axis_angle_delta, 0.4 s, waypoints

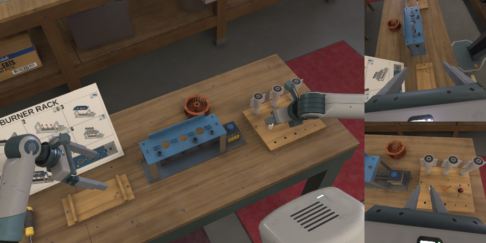R 610 -341 111, 54 5 -84, -5 -99 -9, 34. L 632 296 197, 0 -56 -83, -100 0 0, 120. Base. Camera -32 235 1162, 58 -21 -78, -41 -91 -6

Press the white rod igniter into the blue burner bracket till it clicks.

right position: -0.1 -2.4 -3.7; rotation: -0.49 -0.37 0.79 10.1
left position: 0.0 0.0 0.0
base: 0.0 0.0 0.0
